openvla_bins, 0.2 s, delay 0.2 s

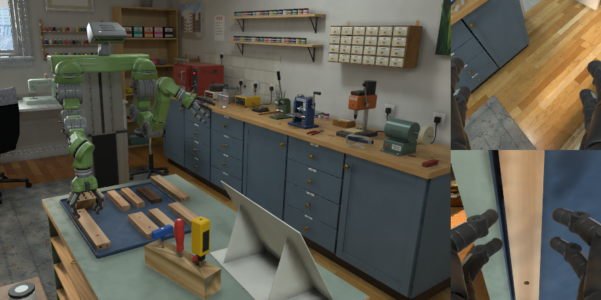R -540 239 1591, -2 96 28, 83 -14 53, 57, tips 19 -37 147, 18 36 147, -18 36 147, -18 -37 146. L -84 -190 2062, 84 52 14, -16 49 -86, 126, tips 18 74 147, 18 -74 147, -18 -74 147, -18 74 147. Base. Camera 747, 2 -96 -28

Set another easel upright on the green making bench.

128 137 131 128 128 128 116 128 128 128 128 128 128 128 128 128 128 128 128 128 128 128 128 128 128 255 128 128 128 128 128 128 128 128 128 128 128 128 128 128 128
